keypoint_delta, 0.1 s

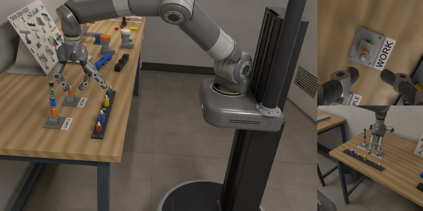R -289 577 1184, -1 100 0, 95 1 30, 34, tips 0 -30 176, 30 114 165, 0 27 178, -30 115 164. Base. Camera 1541, 4 48 88, 100 -8 0

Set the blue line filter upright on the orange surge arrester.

R522499474513501474491500526t500500500i500510492m500500500r500509493 B500500500
